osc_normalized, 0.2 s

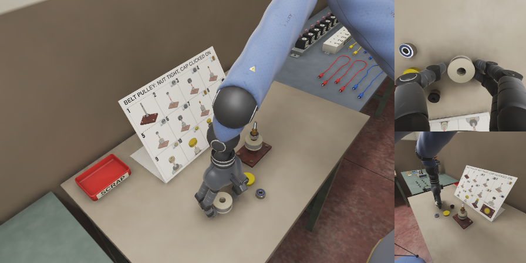R 554 -9 23, 1 0 -100, 35 94 0, 63, tips 0 -43 176, 15 42 178, -15 42 178. Base. Camera 277 385 743, 49 -55 -67, -78 -62 -7

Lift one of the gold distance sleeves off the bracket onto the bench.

[0.002, 0.001, 0.017, 0.000, 0.000, 0.000, 0.13, 0.000, 0.000, 0.000, 0.000, 0.000, 0.000, 0.000, 0.000, 0.000, 0.000, 0.000, 0.000]
